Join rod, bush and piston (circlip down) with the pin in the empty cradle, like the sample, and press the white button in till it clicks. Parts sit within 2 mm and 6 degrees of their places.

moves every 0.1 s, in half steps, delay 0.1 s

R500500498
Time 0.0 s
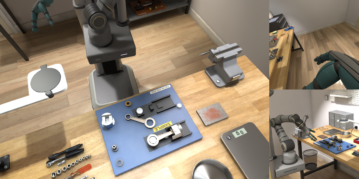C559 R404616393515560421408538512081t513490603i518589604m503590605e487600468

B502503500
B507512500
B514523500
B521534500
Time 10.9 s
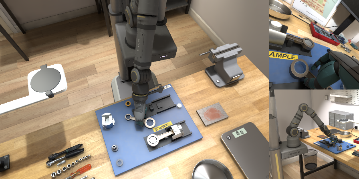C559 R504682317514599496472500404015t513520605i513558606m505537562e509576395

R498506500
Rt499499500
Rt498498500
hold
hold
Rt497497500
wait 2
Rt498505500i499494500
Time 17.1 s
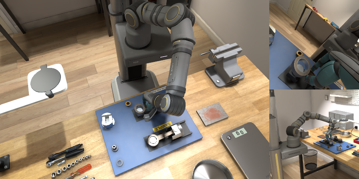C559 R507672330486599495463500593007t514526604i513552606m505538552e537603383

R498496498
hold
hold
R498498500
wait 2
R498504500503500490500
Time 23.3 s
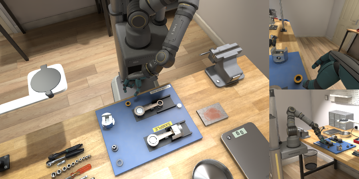C559 R490671347477582447408500540023t513515604i513564606m505536562e551590423

R494514485
R489532473
R484548461
R482556460
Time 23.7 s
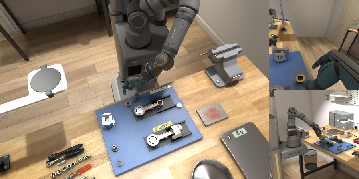C559 R490674345477582447408500540023t513515604i513564606m505536562e552592420

R484554467
R487546475500498500500
R493530487
hold
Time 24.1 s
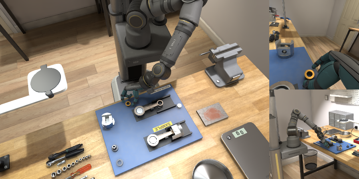C559 R487683339477582447408500540023t513515604i513564606m505536562e553598411

hold
hold
Rt500504500i500496500
Rt500506500i500494500
Ri500494500
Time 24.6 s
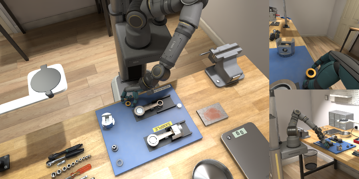C559 R487684339478582447408500539020t513516605i513562606m505536562e554599409

Rt500505500i500494500
Rt500504500i500494500
Rt500504500i500494500
Rt499504500i500493500
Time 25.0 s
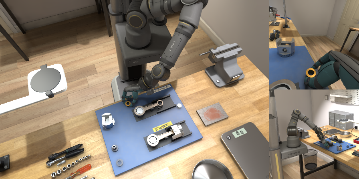C559 R487684339477582447408500539011t513522605i513555606m505536562e554599409

Rt499502500i500496500
Rt500503499i501494498
Rt501508497i501491496m500500498
R500498498t501510497i501490496m500500497
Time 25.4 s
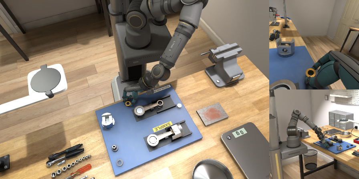C559 R487684339477582447408500539009t513523605i513552606m505536562e554599409

R500480498t501506498i501495498
R506458499496498500500t500505499i500496499m500500497
R526440499490492503500
R550432499485488506500t500504499m500500497
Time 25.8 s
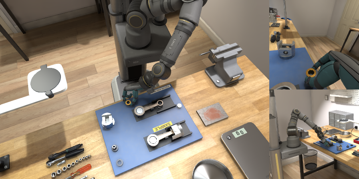C559 R488680339478581446408500539008t513523604i513552605m505537559e553598411

R580442496481482508500i501495499
R600458495477480509500t501505499e533532601
R614472494475478509500t501506499i501494498e537558603
R620482493473476509500t501505499i501495498e535576603
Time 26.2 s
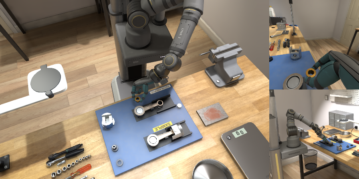C559 R501671338480574436404500530008t513523604i513552606m505537556e556597424

R616492494475478507500i500495499e528582594
R604502495476480505500i500496499e520582576
R576518496482484502500e516578553
R544532497488490501500e512566533
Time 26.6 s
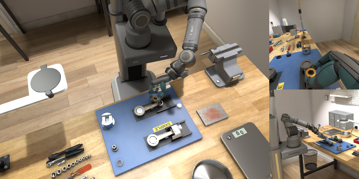C559 R519669337486563424402500518008t513523604i513552605m505536556e561610440

R518530498494494501500e508546515
hold
hold
hold
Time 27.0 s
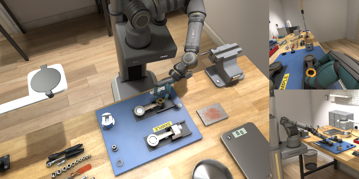C559 R523673337488560421401500514008t513523604i513552605m505536556e563619444

hold
R498502498504500500500
R498502496506502501500
R498504496506502501500
R498504498
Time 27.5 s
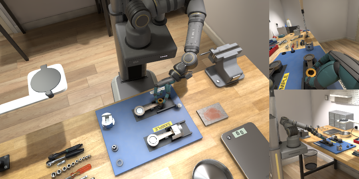C559 R523674337488561422401499514008t513523604i513552605m505536556e563618444

R498506498502500500500
hold
R498504502
R498502504502500500500
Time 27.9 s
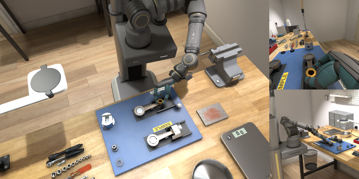C559 R523674337487562423401499515008t513523604i513552605m505536556e563618443

R498502504508500499500
R498500500516500498500
R498500498522500496500
R497500494524500495500
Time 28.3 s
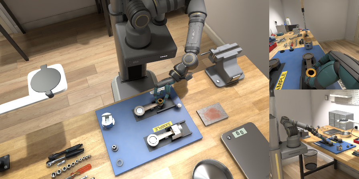C559 R523675337488565425401498515008t513523604i513552605m505536556e563617442

R497500492524500495500
R499500492524500497500
hold
R498500496510500499500
